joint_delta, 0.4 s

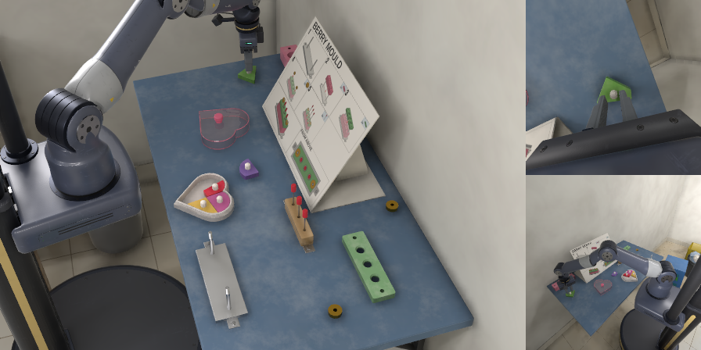R joints -29 72 39 0 69 49, 620 308 845, -1 -1 -100, 35 94 -1, 24. Torso joints 523. Base. Camera -51 -1261 2063, 29 65 -70, 90 -43 -3

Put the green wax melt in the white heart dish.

R500514498500486499500 B500500500
